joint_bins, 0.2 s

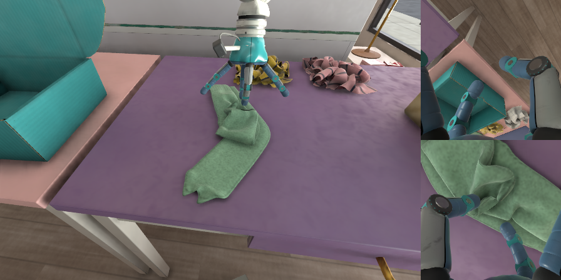R joints 66 39 -74 67 94 -83 60, 491 -218 849, -26 10 -96, 89 -35 -28, 36, tips 0 -25 123, 96 0 108, 0 25 123, -96 0 109. L joints 68 77 -38 144 111 -101 65, 267 266 1101, 1 1 -100, -94 33 -1, 30, tips 0 22 123, 95 0 110, 0 -21 123, -93 0 111. Torso joints 490. Base. Head -18 45. Camera 154 -25 1086, 67 -22 -71, -31 -95 0

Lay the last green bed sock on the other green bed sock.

131 143 128 161 118 133 156 74 128 128 128 128 128 128 128 128 128 128 128 128 128 128 128 128 128 128 128 60 128 128 128 128 128 128 128 128 128 128 128 128 128 128 128 128 128 128
